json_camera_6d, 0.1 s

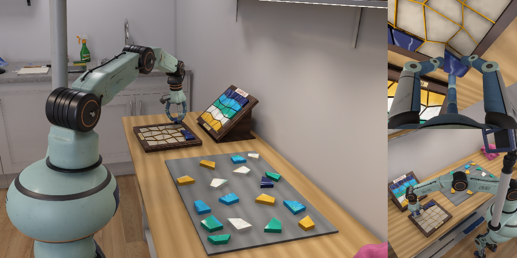R -79 -51 1772, 4 92 39, -28 -36 89, 37, tips 0 -26 146, 24 13 146, -23 13 146. Base. Camera 654, 1 -93 -36
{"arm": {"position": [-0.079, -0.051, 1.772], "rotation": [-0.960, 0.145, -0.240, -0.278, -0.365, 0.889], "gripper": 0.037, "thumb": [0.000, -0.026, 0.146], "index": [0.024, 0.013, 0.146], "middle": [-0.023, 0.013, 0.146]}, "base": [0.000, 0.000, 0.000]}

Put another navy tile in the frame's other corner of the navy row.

{"arm": {"position": [-0.078, -0.050, 1.773], "rotation": [-0.960, 0.142, -0.242, -0.278, -0.368, 0.887], "gripper": 0.023, "thumb": [0.000, -0.023, 0.145], "index": [0.017, 0.010, 0.144], "middle": [-0.016, 0.011, 0.144]}, "base": [0.000, 0.000, 0.000]}
